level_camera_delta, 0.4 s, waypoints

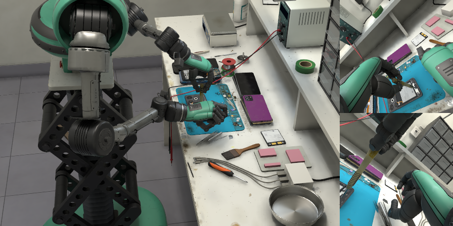R 150 1073 1443, 61 79 8, 78 -62 11, 16, tips 17 25 106, 17 68 107, 6 44 74, -10 41 66, -21 39 60. L 92 994 1536, 3 100 5, -99 4 -16, 5, tips 15 -38 124, 24 -57 125, 6 -58 125, -10 -43 56, -22 -42 51. Base. Camera 1888, -1 58 81, 100 1 0

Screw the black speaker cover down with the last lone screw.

R500500501t500499501i500500500m500500499r500500500l500500500 L501500500501474500495t501491497i499505498m500504498r500500500l500500500 B500500500
